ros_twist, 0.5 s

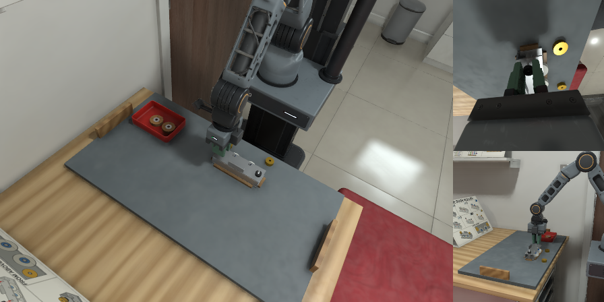R 473 23 78, 0 0 -100, -100 0 0, 16. Camera 948 244 726, -57 -25 -78, -52 84 12

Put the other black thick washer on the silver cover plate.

twist: {linear: {x: 0.000, y: 0.000, z: -0.022}, angular: {x: 0.00, y: 0.00, z: 0.00}}
gripper: {position: 0.000}
